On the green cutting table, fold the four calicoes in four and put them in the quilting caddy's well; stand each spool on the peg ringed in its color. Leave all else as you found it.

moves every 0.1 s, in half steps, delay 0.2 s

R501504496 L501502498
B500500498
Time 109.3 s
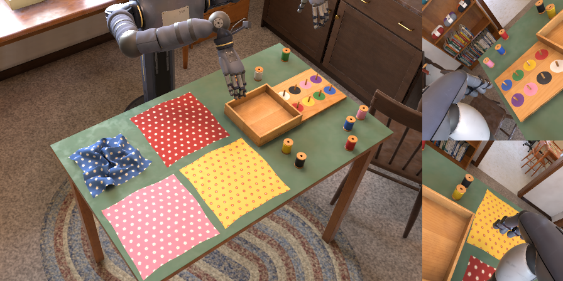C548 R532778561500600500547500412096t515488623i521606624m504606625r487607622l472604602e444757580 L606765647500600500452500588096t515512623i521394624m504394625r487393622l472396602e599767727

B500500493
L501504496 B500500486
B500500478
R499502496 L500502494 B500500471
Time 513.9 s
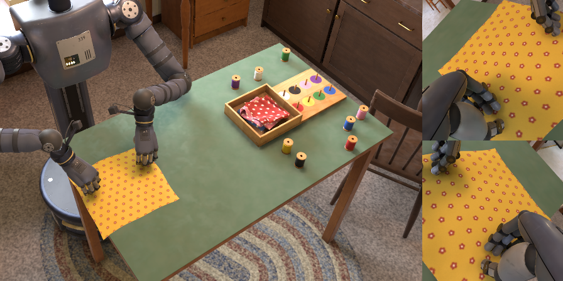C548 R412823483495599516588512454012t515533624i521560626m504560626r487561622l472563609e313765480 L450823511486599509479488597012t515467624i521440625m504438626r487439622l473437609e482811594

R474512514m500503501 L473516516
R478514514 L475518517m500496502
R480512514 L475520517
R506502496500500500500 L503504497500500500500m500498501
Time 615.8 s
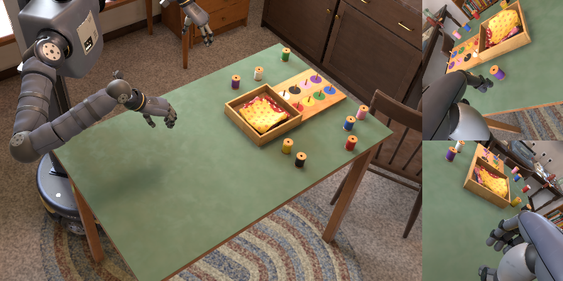C548 R473784522508600503591491540029t515525624i521569625m504569625r487570621l473572610e382767472 L496785640500600500414500552096t515512623i524394624m507394625r490460566l479461559e454778719

B500500586
B500500584
B500500583
B500500580
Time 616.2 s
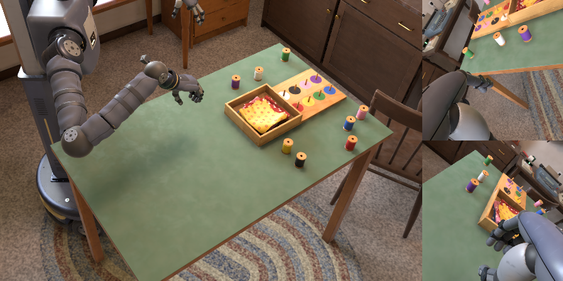C548 R492784551507600505578491562029t515525624i521569625m504569625r487570621l473572610e417767480 L485785671500600500404500528096t515512623i524394624m507394625r490460566l479461559e424778737

B500500577
B500500574
B500500570
B500500566
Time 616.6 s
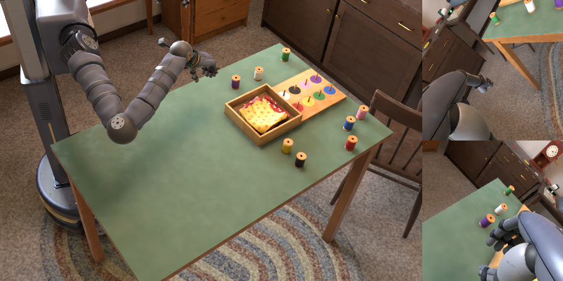C548 R503784581506600507561491579029t515525624i521569625m504569625r487570621l473572610e447767495 L468785696500600500400500505096t515512623i524394624m507394625r490460566l479461559e393778746

L501502498 B500500561
B500500556
R501502498 B500500550
B500500544
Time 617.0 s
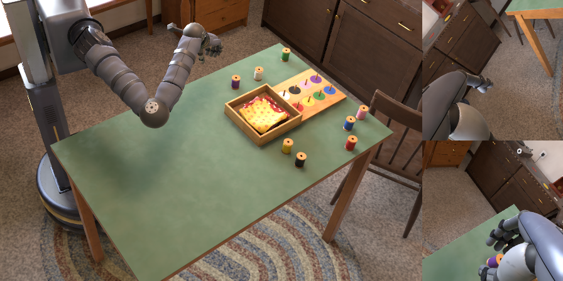C548 R507784605504600508546491588029t515525624i521569625m504569625r487570621l473572610e469767513 L451785712500600500401500487096t515512623i524394624m507394625r490460566l479461559e366778748

B500500538
R499502497 B500500532
L501502498 B500500526
R501502498 B500500520
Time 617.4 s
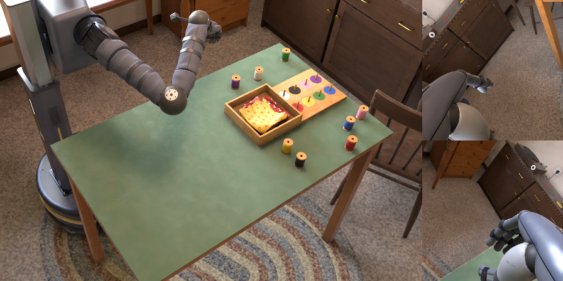C548 R506784627503600508532491594029t515525624i521569625m504569625r487570621l473572610e481767527 L435785723500600500404500472096t515512623i524394624m507394625r490460566l479461559e348778746

B500500513
R501502498 L503502499
B504500501
B511500500
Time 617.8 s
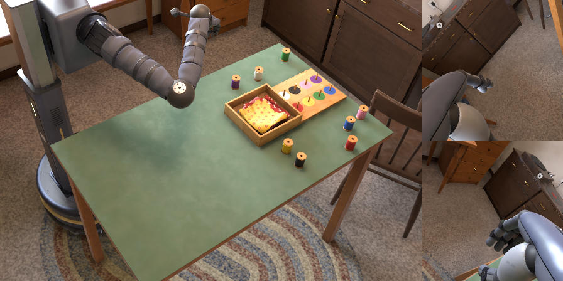C548 R505784635503600508526491596029t515525624i521569625m504569625r487570621l473572610e486767533 L428785727500600500406500466096t515512623i524394624m507394625r490460566l479461559e340778744

R502504501 B521500500
B530500500
B539500500
B546500501
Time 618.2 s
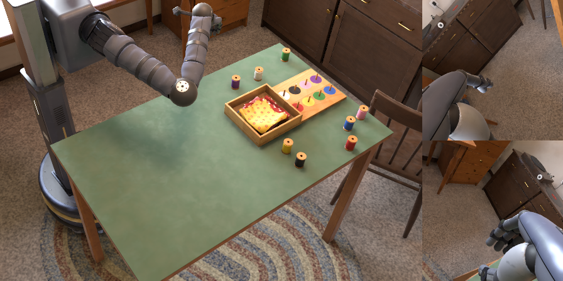C548 R507784636503600509526491596029t515525624i521569625m504569625r487570621l473572610e490766536 L430785728500600501406500465096t515512623i524394624m507394625r490460566l479461559e343778747

B553500501
B560500501
L501504503 B565500501
B568500502
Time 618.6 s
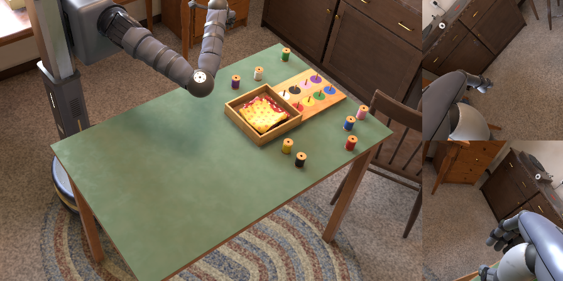C548 R520784648503600509526491596029t515525624i521569625m504569625r487570621l473572610e505766549 L443785740500600500406500465096t515512623i524394624m507394625r490460566l479461559e358778759

B570500502
B571500502
B570500501
B568500501
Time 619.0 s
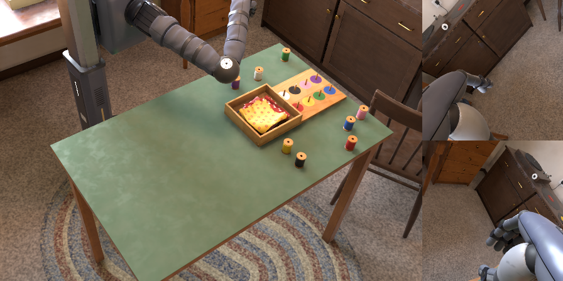C548 R545784669503600509525491596029t515525624i521569625m504569625r487570621l473572610e527766568 L467786761500600500406500465096t515512623i524394624m507394625r490460566l479461559e379778777

B565500501
B561500502
B555500501
B549500501
